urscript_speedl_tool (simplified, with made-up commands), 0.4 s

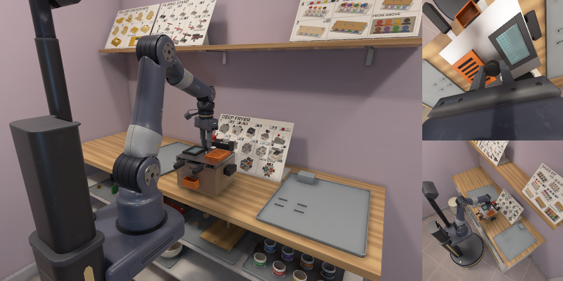R -22 361 1059, 0 100 0, -66 0 75, 32. Base. Camera 563, 0 31 95, 100 0 0

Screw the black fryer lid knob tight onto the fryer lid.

speedl(in_tool([0.000, 0.002, 0.020, 0.00, 0.00, 0.00]), a=5)
rq_move(255)
set_base([0.000, 0.000, 0.000])
